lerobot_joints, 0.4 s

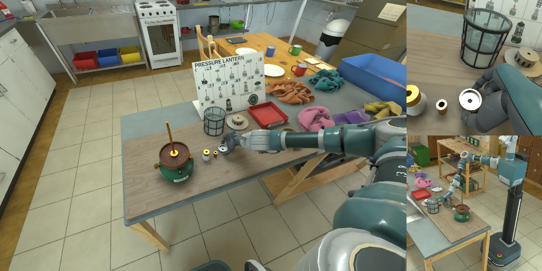R joints 80 73 -116 105 -151 21 -81, 526 -277 26, 11 41 -91, 97 -25 1, 25, tips 17 19 124, 16 74 125, 6 45 63, -10 42 56, -22 42 51. Torso joints 706. Base. Head -20 48. Camera 125 -32 626, 63 -23 -74, -34 -94 0
{"j1.pos": 80.0, "j2.pos": 72.6, "j3.pos": -116.1, "j4.pos": 104.7, "j5.pos": -150.9, "j6.pos": 21.4, "j7.pos": -80.9, "grip.pos": 27, "thumb_x.pos": 16.5, "thumb_y.pos": 19.0, "thumb_z.pos": 123.5, "index_x.pos": 15.9, "index_y.pos": 74.0, "index_z.pos": 125.0, "middle_x.pos": 6.2, "middle_y.pos": 44.9, "middle_z.pos": 62.9, "ring_x.pos": -10.5, "ring_y.pos": 42.4, "ring_z.pos": 55.8, "little_x.pos": -22.2, "little_y.pos": 42.2, "little_z.pos": 50.6, "t1.pos": 705.8, "forward.pos": 0.0, "left.pos": 0.0, "turn_left.pos": 0.0, "pan.pos": -19.9, "tilt.pos": 47.9}

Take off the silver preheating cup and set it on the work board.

{"j1.pos": 83.6, "j2.pos": 74.1, "j3.pos": -117.1, "j4.pos": 107.5, "j5.pos": -146.8, "j6.pos": 23.5, "j7.pos": -84.5, "grip.pos": 42, "thumb_x.pos": 14.8, "thumb_y.pos": 12.3, "thumb_z.pos": 124.3, "index_x.pos": 15.0, "index_y.pos": 80.9, "index_z.pos": 125.1, "middle_x.pos": 6.2, "middle_y.pos": 43.6, "middle_z.pos": 73.1, "ring_x.pos": -10.0, "ring_y.pos": 40.0, "ring_z.pos": 63.7, "little_x.pos": -20.9, "little_y.pos": 39.6, "little_z.pos": 57.7, "t1.pos": 705.6, "forward.pos": 0.0, "left.pos": 0.0, "turn_left.pos": 0.0, "pan.pos": -19.9, "tilt.pos": 47.9}
